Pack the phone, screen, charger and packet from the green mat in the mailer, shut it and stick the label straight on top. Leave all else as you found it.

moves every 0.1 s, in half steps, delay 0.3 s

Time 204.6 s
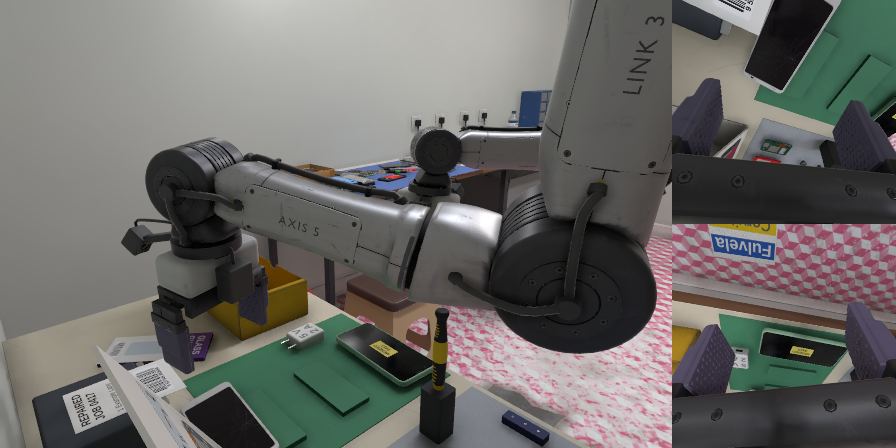C518 R534578433490599497587507451094e620527428 L465573360499600506559496581094e541538328

hold
B500498495
B500494484
B500487468
B500481452
B501476440
B502473432
B504471428
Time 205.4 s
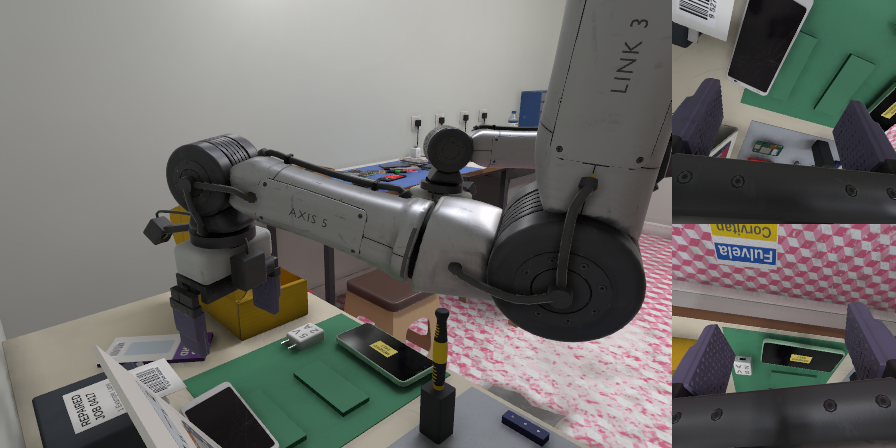C518 R542578438490599497584507446094e626527428 L469572370499600506564496577094e543538332

B505472429
B506475435
B506479445
B505484458
B504490473
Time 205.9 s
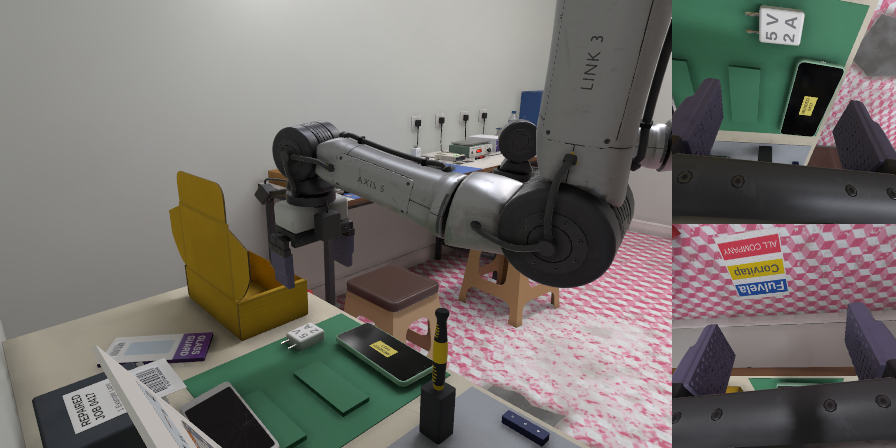C518 R580578458490599500567507427094e657527427 L493573410501600506581496559094e553538353

hold
hold
hold
hold
hold
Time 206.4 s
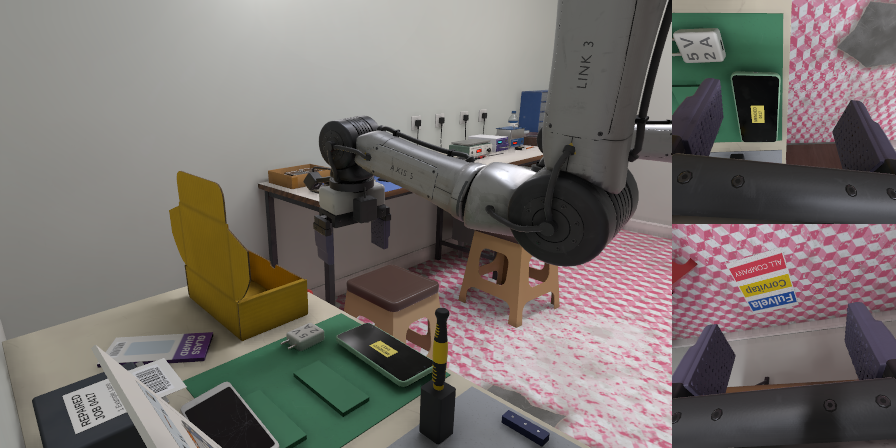C518 R597578464489599501559507420094e673527424 L505573426502600506587496550094e560538365

hold
hold
L501502498500514500500
L502502496502532501500
L504504493504552502500
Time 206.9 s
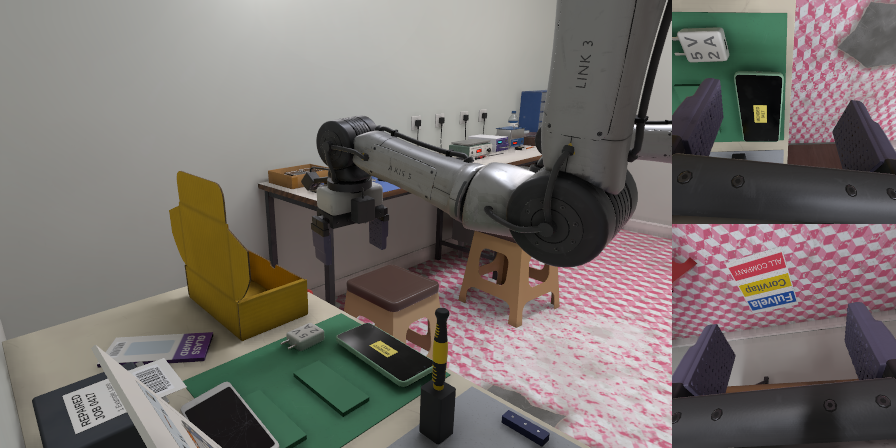C518 R596578463490599501559507420094e673527424 L504573425502600506586496550094e560538365

L505506489504566500500e463508454
L506508488504574500500e454508450
L504506488504578500500e450506452
L505506489504576500500e450502457
L505506489504576500500
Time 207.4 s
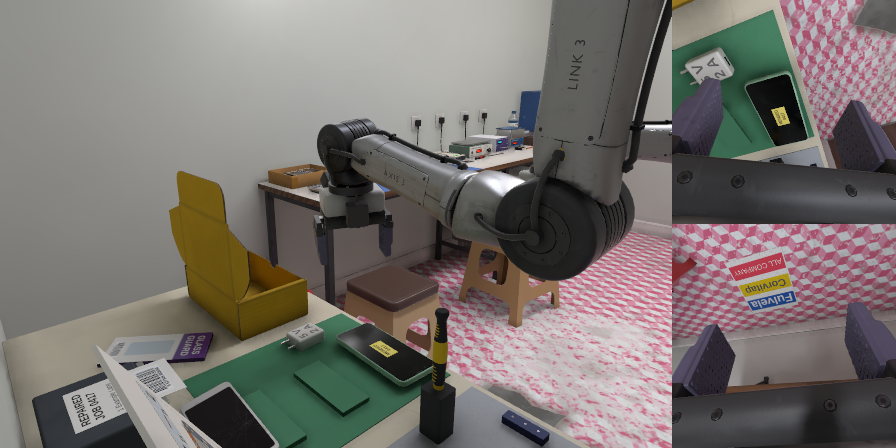C518 R596578463490599501559507420094e673527424 L505574424504600507599495511094e555539359

L506506488504576497500
L506506488504576497500
L505506489504576497500
L506508488504576497500
L506506488503576495500e440486472
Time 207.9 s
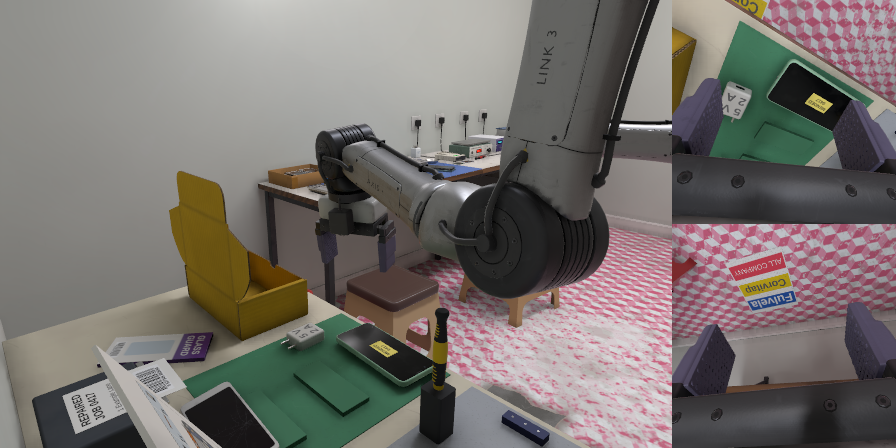C518 R596578463490599501559507420094e673527424 L507575421509599506583496444094e542539347

L506506488503576495500
L504506488502576496500
L505506487502576496500
L505506487501576494500
L505506487501576494500
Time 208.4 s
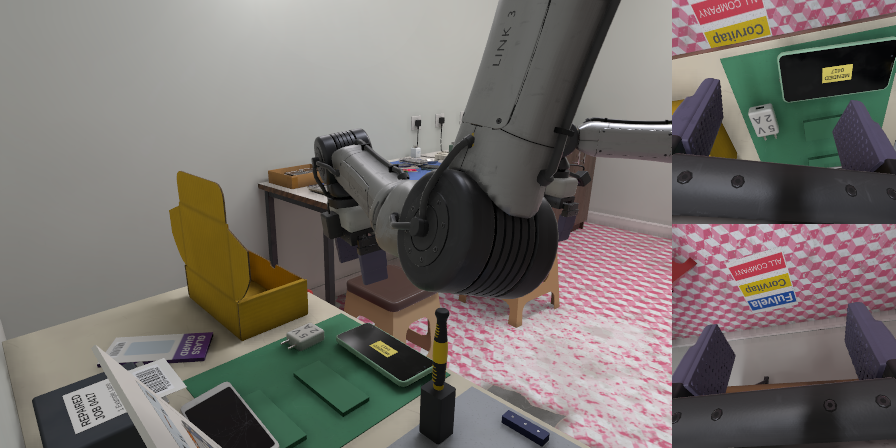C518 R596578463490599501559507420094e673527424 L508577418515599500527496404094e527536340

L505506487500578496500
L505506487499576497500
L505506487497576496500
L502504487497576496500
L502506487497576496500
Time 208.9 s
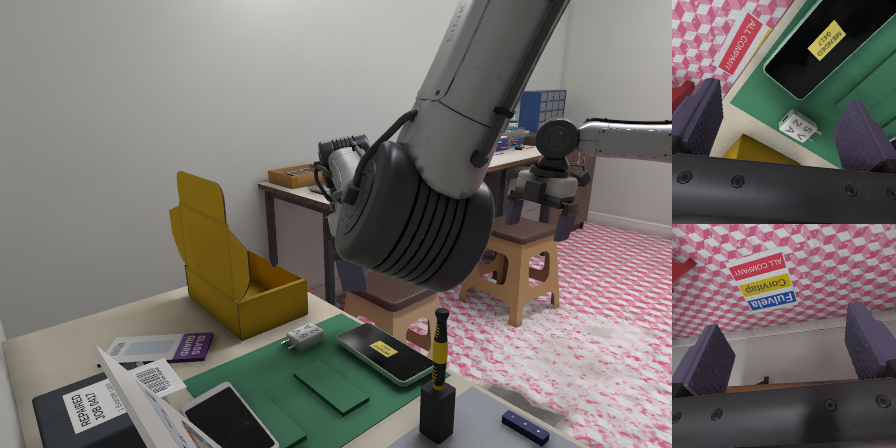C518 R596578463490599501559507420094e673527424 L510579414515598490458497409094e514531338

L502506487497576496500
L502506487496576496500
L502506487495576497500
L502506487496576498500
L502506487496576498500
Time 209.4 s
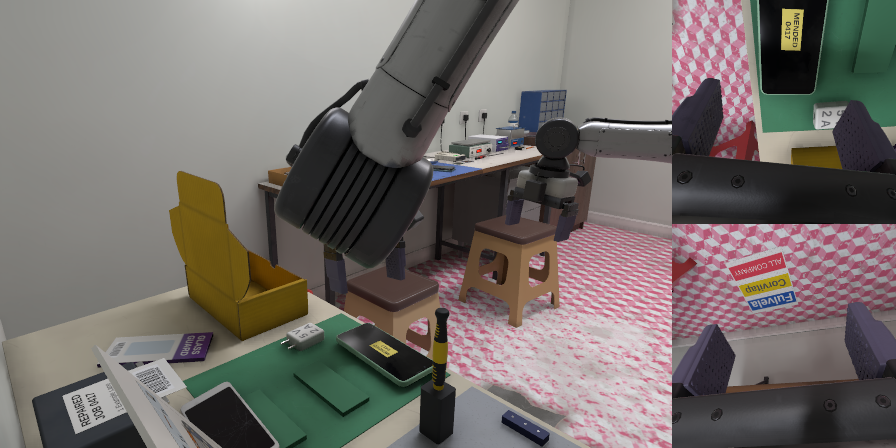C518 R596578463490599501559507420094e673527424 L510580411507598479409497458094e502525339

L501504489496576500500
L502506492496576500500
L502506492496576500500
L501506489496576500500
L500506491496576503500
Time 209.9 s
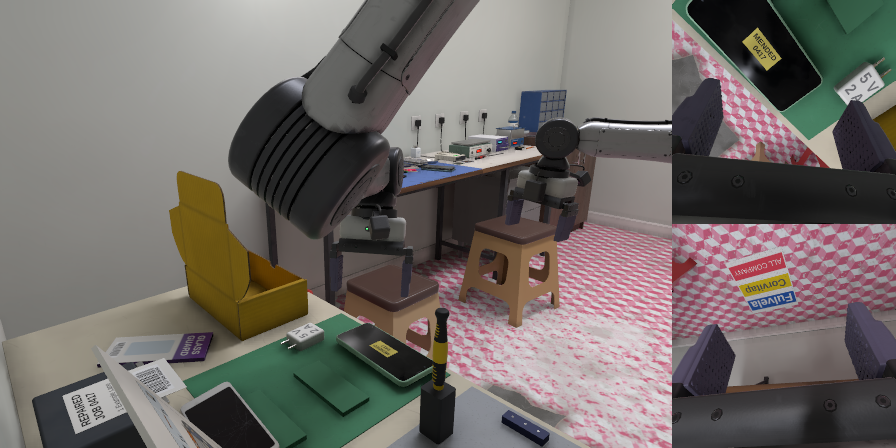C518 R596578463490599501559507420094e673527424 L511582408491597476404498527094e494520342

L500506491498576504500
L502506492498576504500
L504506493496576503500
L504506493496576503500
L504506493498576504500
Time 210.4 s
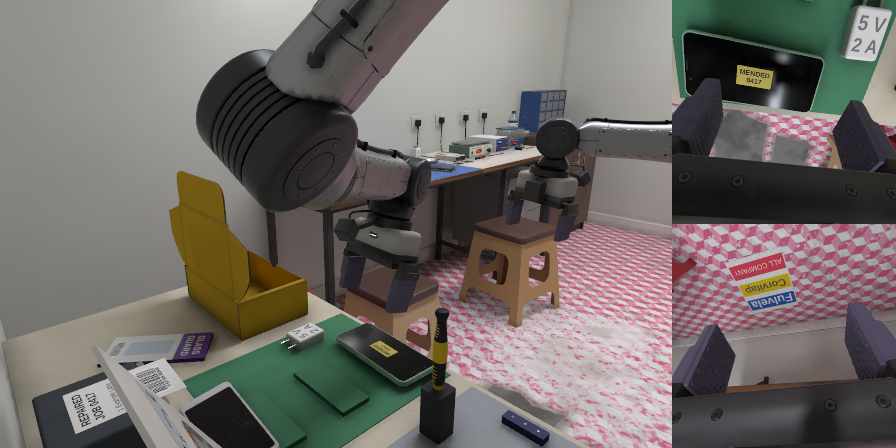C518 R596578463490599501559507420094e673527424 L511584405475596485444498583094e487514343

L504506493500576504500
L504506493501576503500
L504506496501576503500
L505506494500576504500
L508506493502576505500
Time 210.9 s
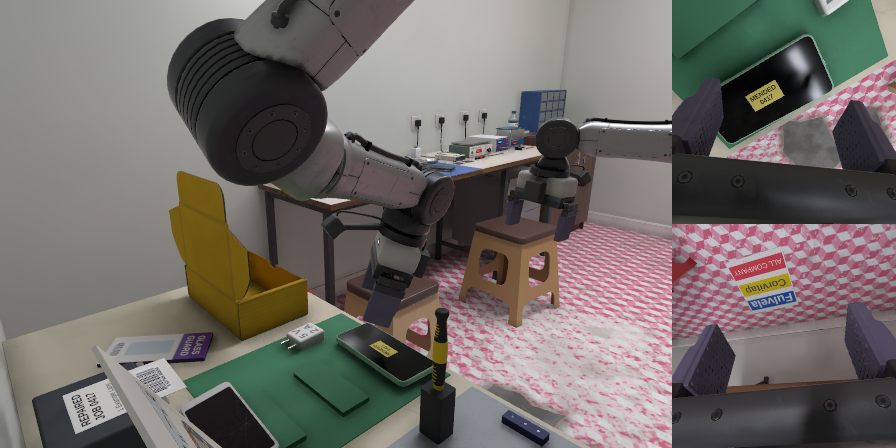C518 R596578463490599501559507420094e673527424 L512585403467594504510499599094e482508343

L508504493503572504500
L504504496502558501500
L504504497502542501500
L501502498500522500500
hold
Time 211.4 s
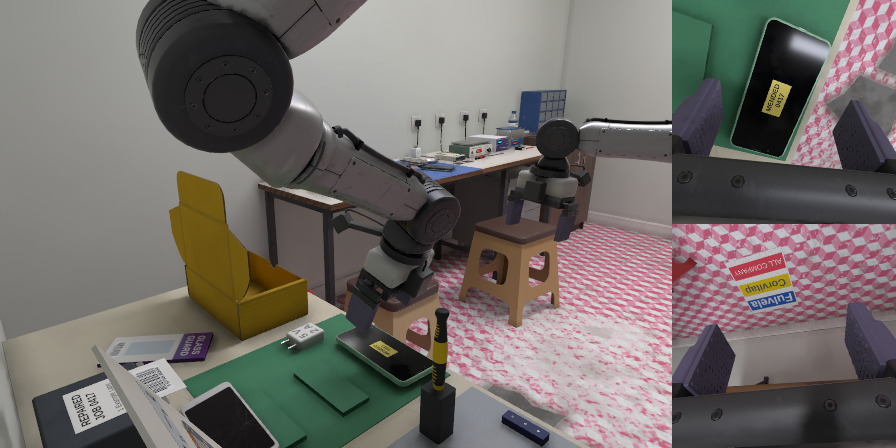C518 R596578463490599501559507420094e673527424 L513587402474593526570500571094e476501341

L500500500500500500500
hold
hold
L500520500
L497542501
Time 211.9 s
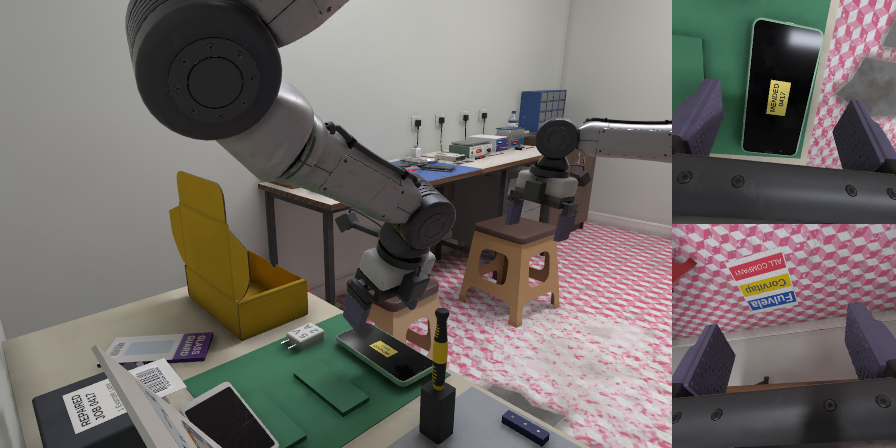C518 R596578463490599501559507420094e673527424 L514587402478593530580500560094e475499341

L500556500
L500558500
L501548498
L501534498
L500516500
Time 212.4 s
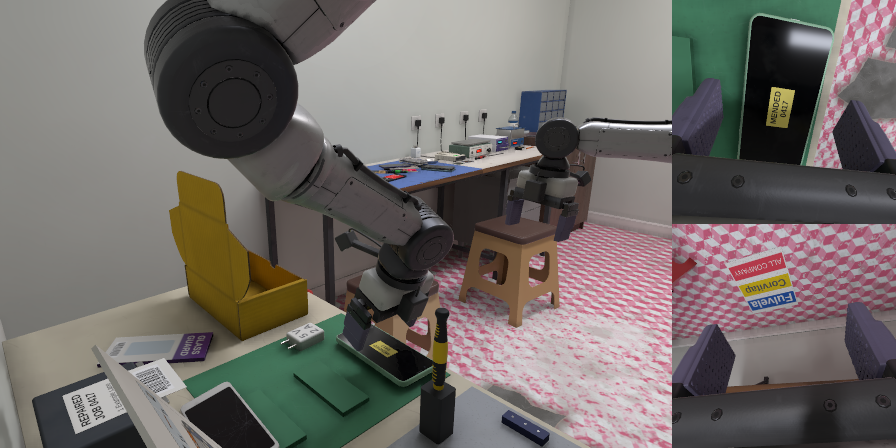C518 R596578463490599501559507420094e673527424 L514596402478593530580500560094e477503342

hold
hold
L500500500499500502471
hold
hold
hold
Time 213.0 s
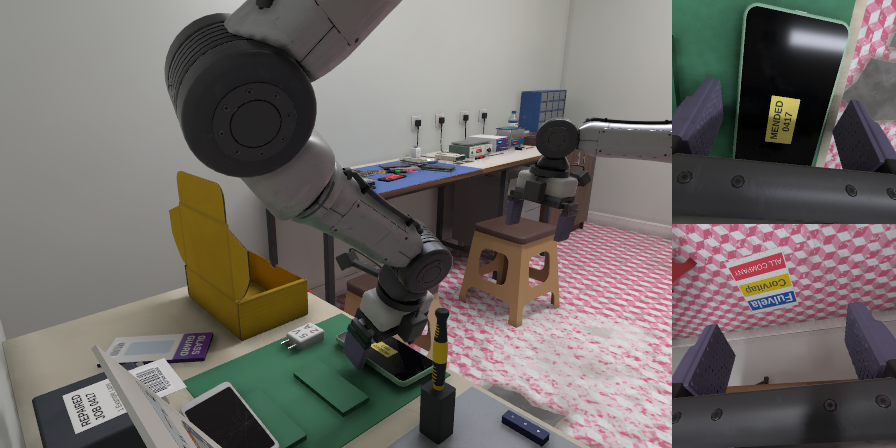C518 R596578463490599501559507420094e673527424 L514602401478593530580500560094e480507342

hold
hold
hold
hold
hold
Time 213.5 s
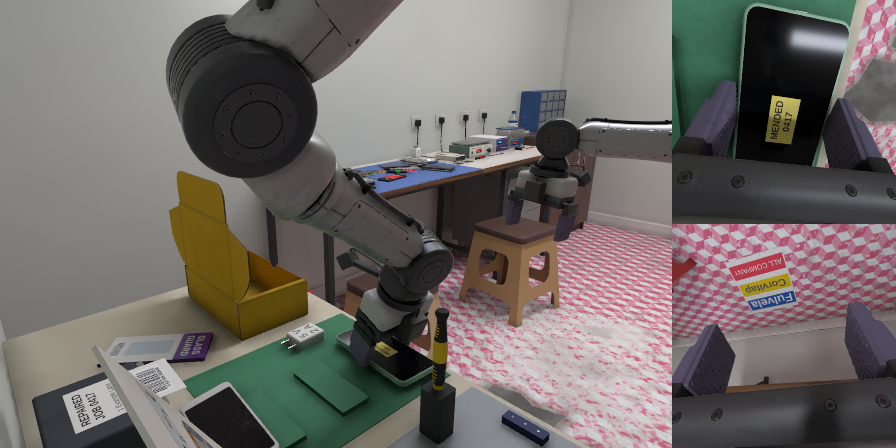C518 R596578463490599501559507420094e673527424 L514602401477593529580501560073e481507343

L500500500501500498490
hold
L500500500500500500500
hold
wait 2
L500482500
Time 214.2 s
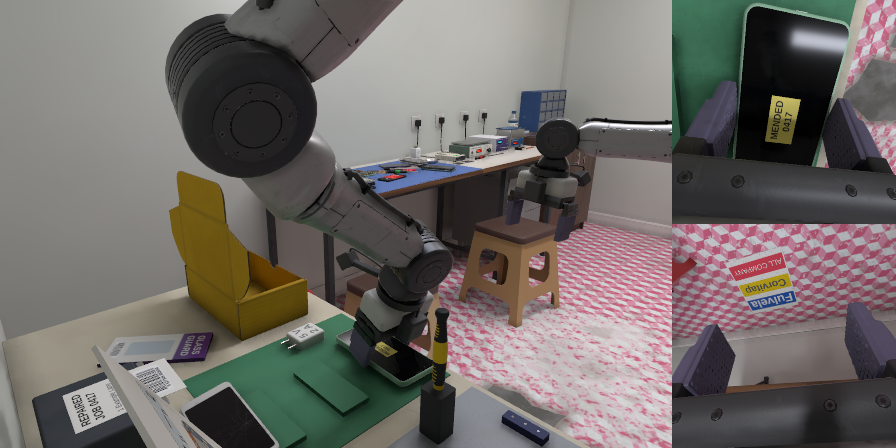C518 R596578463490599501559507420094e673527424 L514602401477593530580500560072e480507342

L494462504
L471436512
L445422524500498500500
L421426541
L408444559
L401468571500498500500
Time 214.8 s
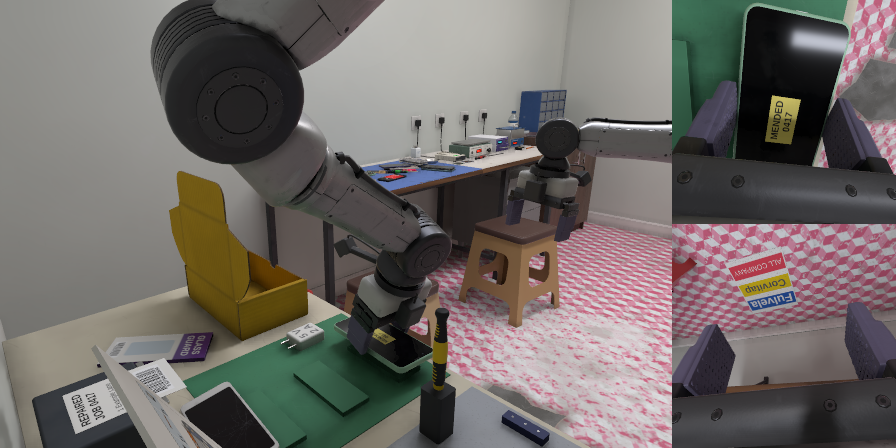C518 R597578463490599501559507420094e673527424 L512595402477593530580500560072e477502342

L398486578
L397496580502498501500
L399498581502498501500
L399498579
L401498580500498500500
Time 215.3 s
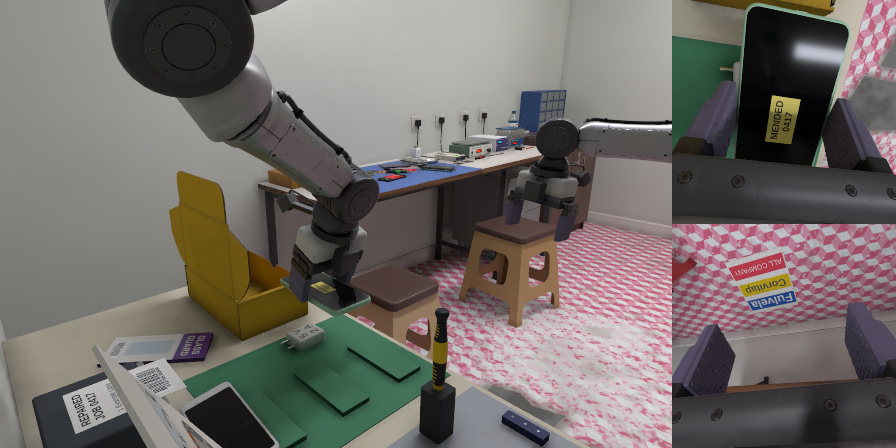C518 R596578463490599501559507420094e673527424 L488583418477593529579500562072e469490346

L405498577
L414498569500498500500
L435498552
L458498535501498503500
L481500515
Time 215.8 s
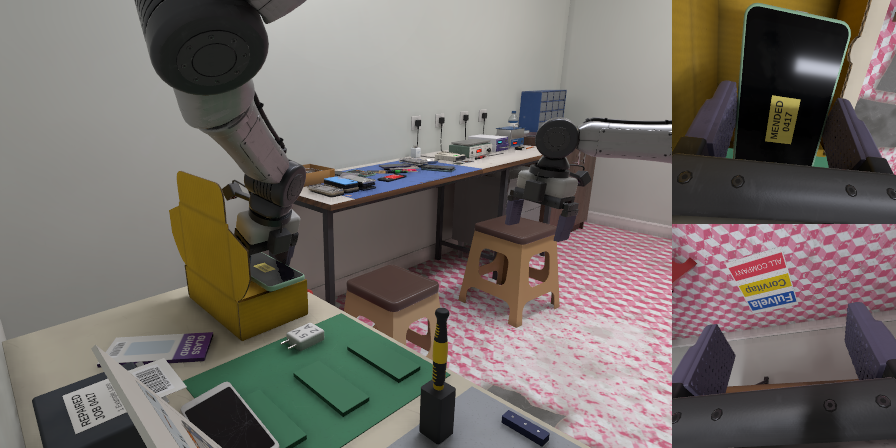C518 R596578463490599501559507420094e673527424 L462583439477593529578500563072e470491360

L494500504
hold
hold
L501516498
L501536498
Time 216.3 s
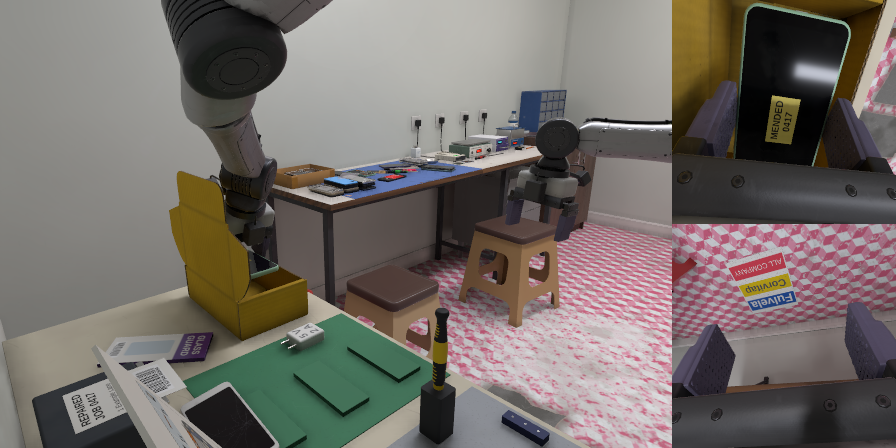C518 R596578463490599501559507420094e673527424 L452582447476593529577500564072e473492368

L503558499
L502570501
L502566501
L500554500
L498540499
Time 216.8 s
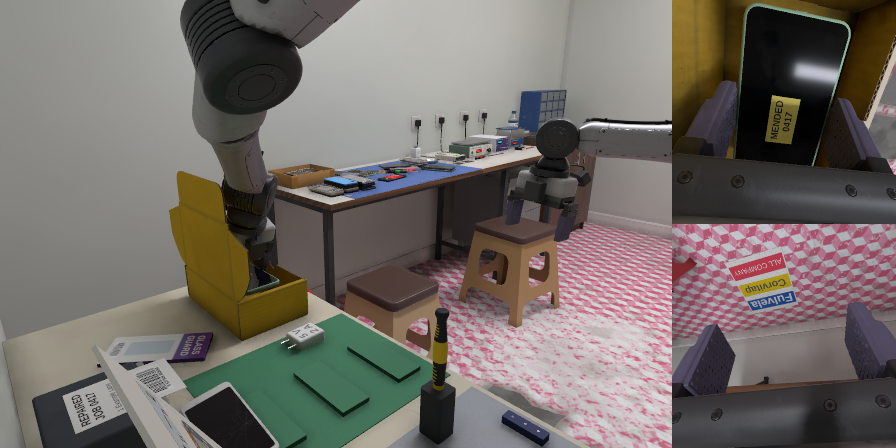C518 R596578463490599501559507420094e673527424 L452591447476593529577500564072e476496371

L498528499500500500513
L500514500
hold
hold
hold
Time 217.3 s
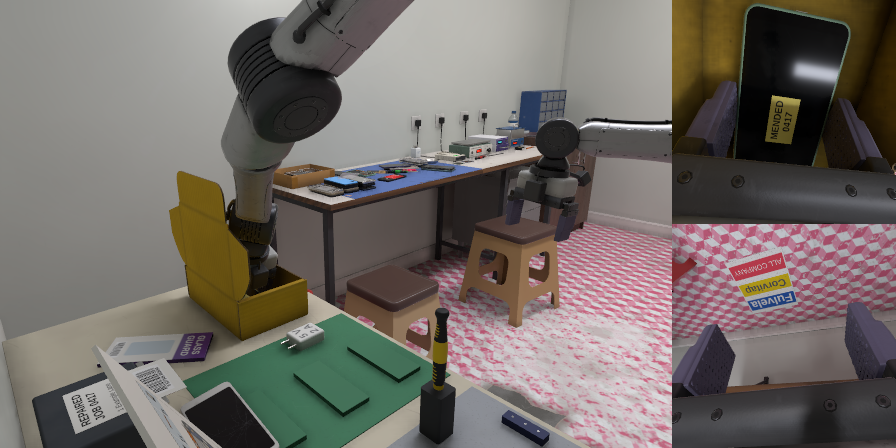C518 R596578463490599501559507420094e673527424 L452603447476593529577500564072e486505378

hold
L500500500
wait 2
L500480500
L500454500
L498418499
L508396493498500499506
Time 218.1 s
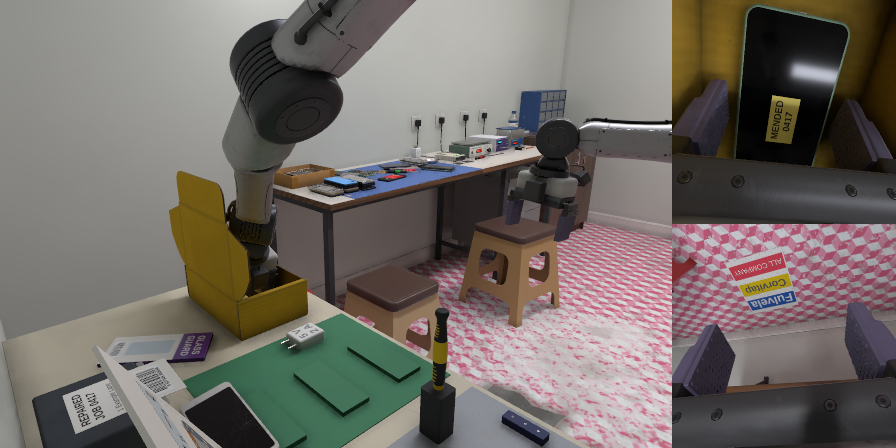C518 R596578463490599501559507420094e673527424 L452603447476593529577500564085e486505378

L542412465501500498500
L580448435502502496500
L606482415503502495500
L613496414503502495500
L613500414503502495500
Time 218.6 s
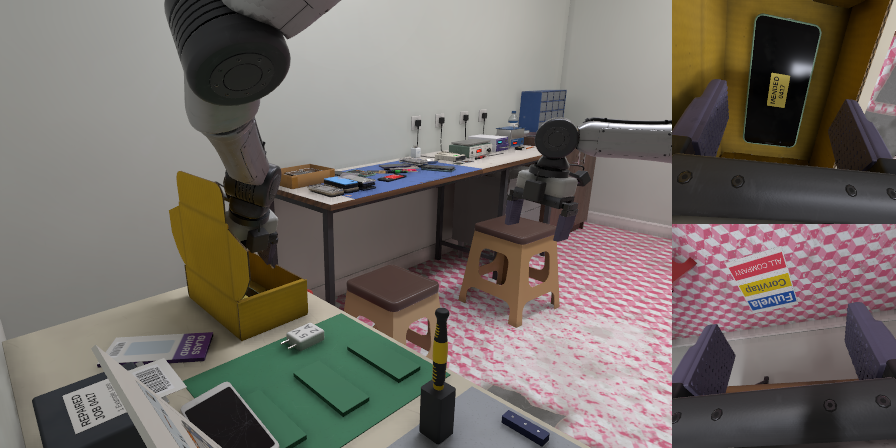C518 R596578464489599501559507420094e673527424 L455583445476592529577500564085e472493366

L612502411503502495500
L610504407503502495500
L600506405503502495500
L555508391503502495500
L505512379504502493500
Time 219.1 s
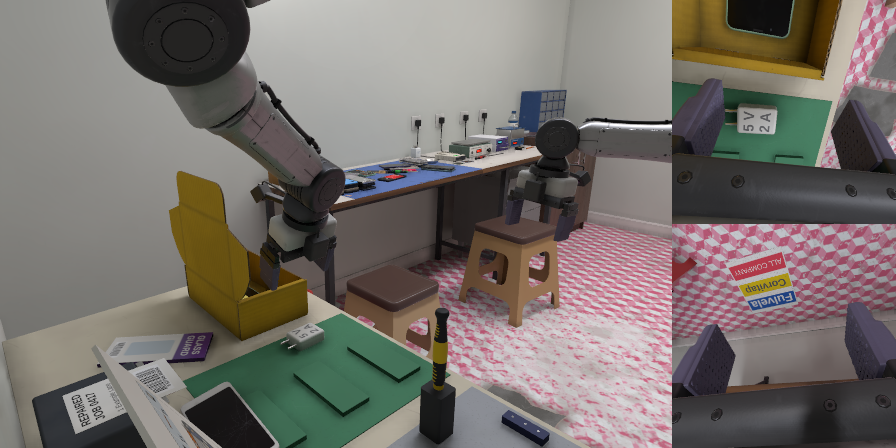C518 R596578463490599501559507420094e673527424 L483581422480592532578495562091e468489347

L458514375503502495500
L434516382504502496500
L424518385504504496500
L424518385
L424516388502502496500
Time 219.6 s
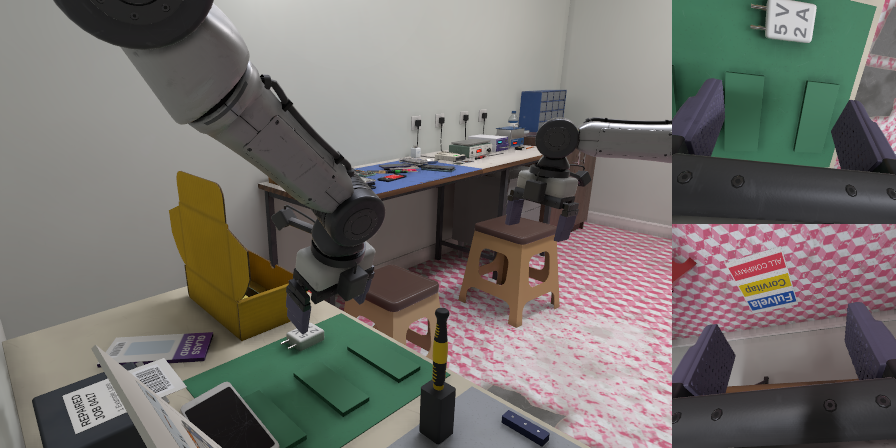C518 R596578463490599501559507420094e673527424 L492583393484592535579490561091e466481331

L432514399502502496500
L448510420502502496500
L466506447
L483504476
hold
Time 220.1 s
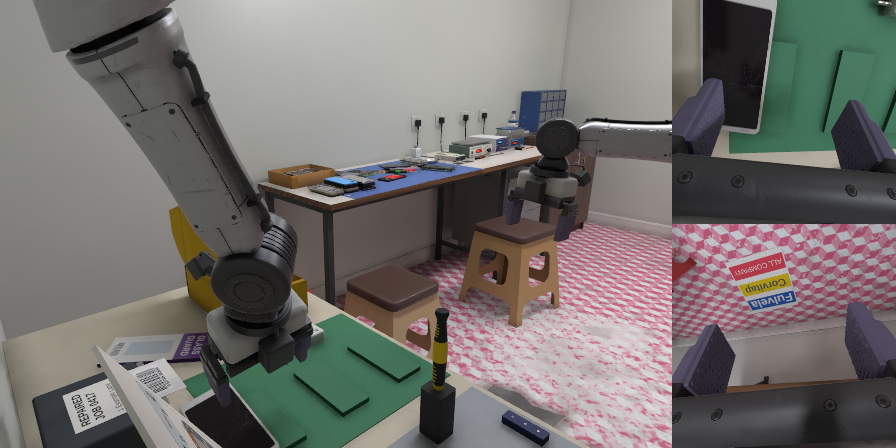C518 R596578463490599501559507420094e673527424 L473587364489592539580485559091e464468321

hold
hold
L500520500
L500542500
L502558501
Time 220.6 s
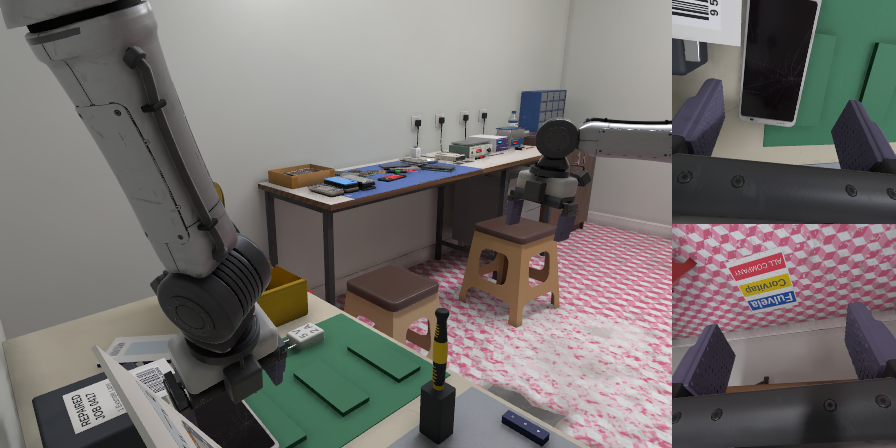C518 R596578463490599501559507420094e673527424 L468588357490591539580484558091e464467319

L499558502
L497548501
L498532499
L501516498
hold
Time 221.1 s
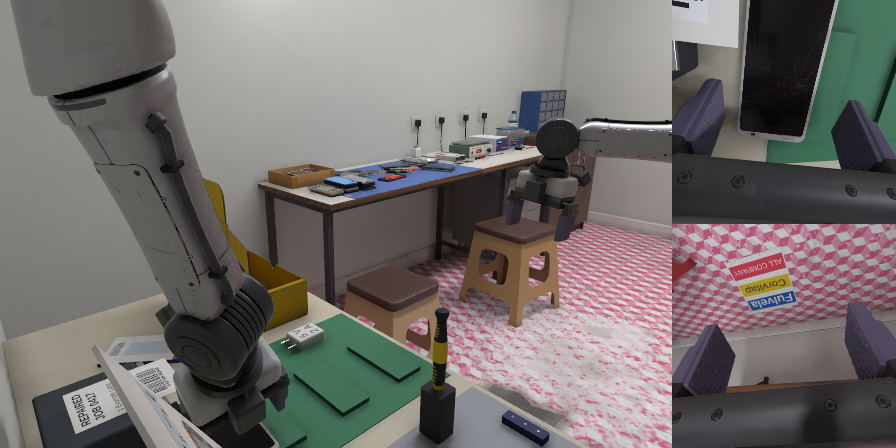C518 R596578463490599501559507420094e673527424 L468599357490591539580484558091e468478318

L503508499500498500475
hold
hold
hold
hold
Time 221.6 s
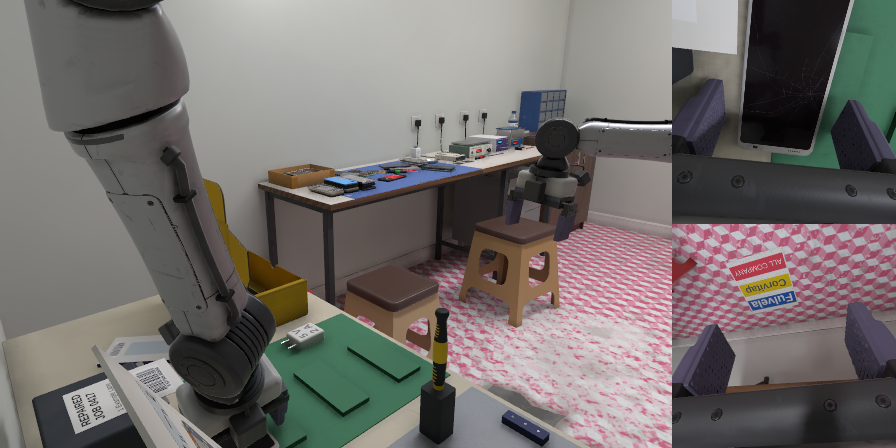C518 R596578464490599501559507420094e673527424 L468602358488592538580486559090e469481318

hold
hold
hold
hold
L510504507504500497495
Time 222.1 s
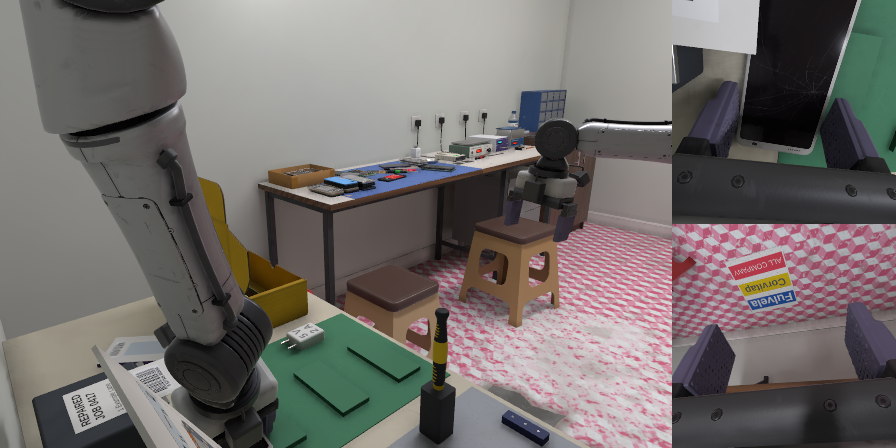C518 R596578463489599501559507420094e673527424 L467603356487592538580487559069e470482318

hold
hold
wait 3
L510486507
L514466516
L526456542500500500500
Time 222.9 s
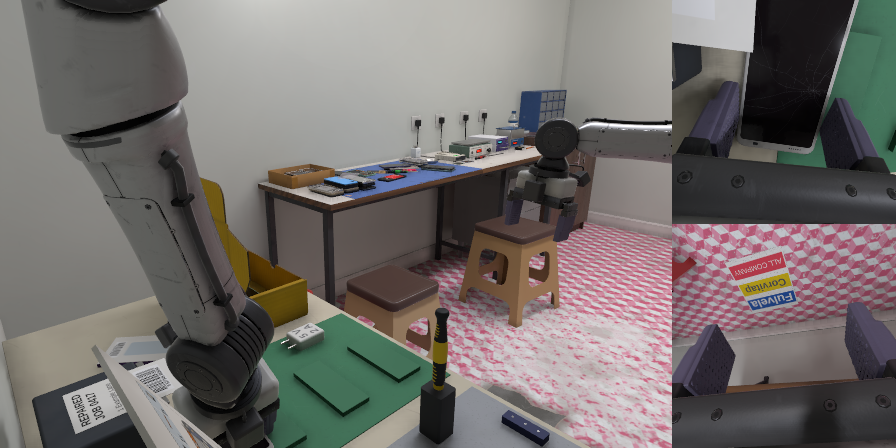C518 R596578463490599501559507420094e673527424 L467603357487591538580487559069e470482318

L544458572
L564464595496498503500
L572468601496498504500
L574470607496498504500
L572470606496498503500
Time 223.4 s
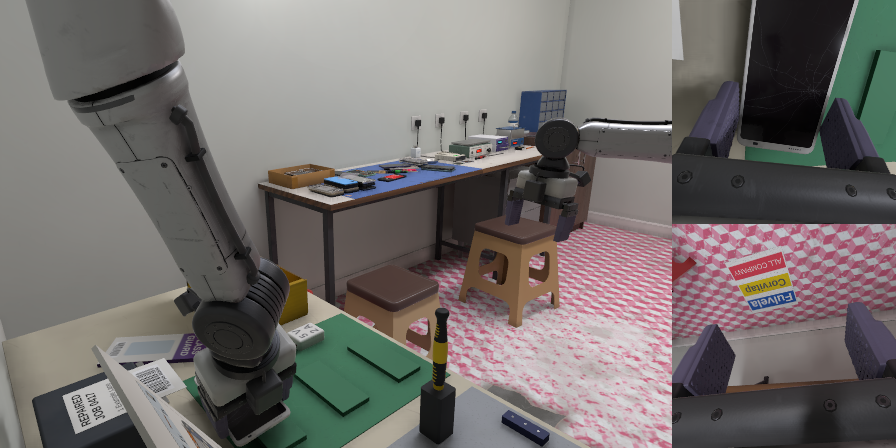C518 R596578463490599501559507420094e673527424 L473595365488591539579485559069e466476322

L571470608496498503500
L564470609
L528474613498498504500
L483480614497498505500
L436488604496498504500
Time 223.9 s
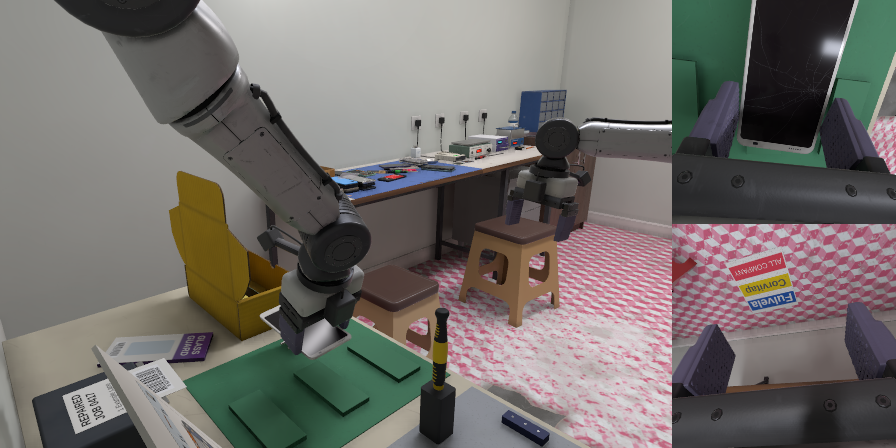C518 R596578463490599501559507420094e673527424 L492587392484592535579490561069e466483333

L407496590496498504500
L392500580497498505500
L391500577498498504500
L398498574498498504500
L406498567498498504500
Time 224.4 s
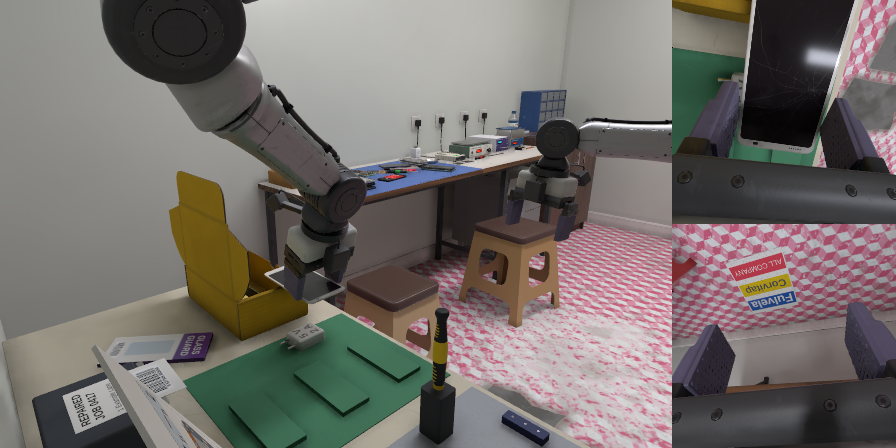C518 R596578463490599501559507420094e673527424 L485583420480593532578495563069e468488348

L429498552498500504500
L454500533498500504500
L477500515
hold
hold
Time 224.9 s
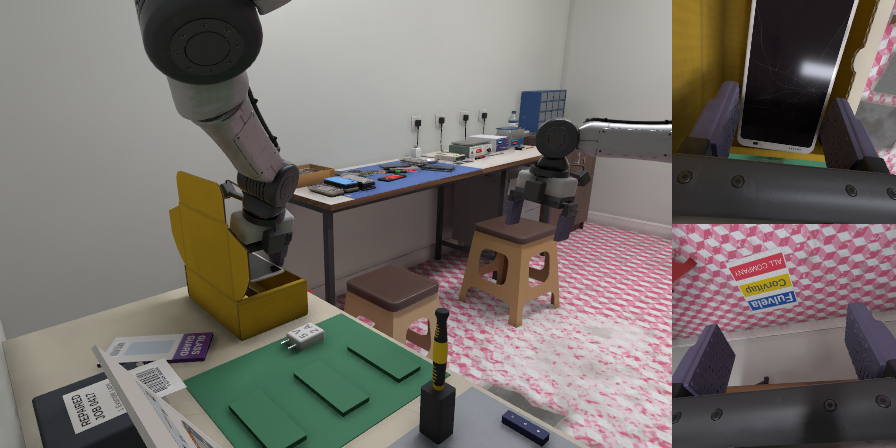C518 R596578463490599501559507420094e673527424 L461582438477593529577499564069e469489361

hold
hold
L501516498
L501534498
L503554499
L502564501
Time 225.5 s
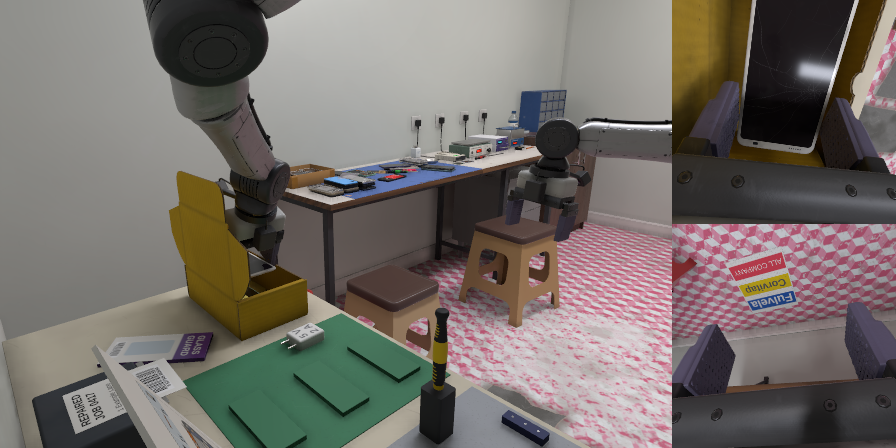C518 R596578463490599501559507420094e673527424 L458582440476593529577500564069e470489363

L500560500
L500548500
L498534499
L500526500500498500513
L501514498
